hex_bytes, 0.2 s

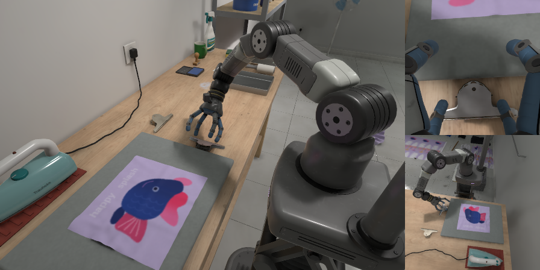R 17 509 688, -31 70 -64, -41 51 76, 102, tips 0 -58 123, 58 0 123, 0 58 123, -58 0 123. Camera 585, 2 60 80, 100 -3 0

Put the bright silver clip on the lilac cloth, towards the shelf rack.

7AF86685B7DC81583C307800800800800800800800800800800800800
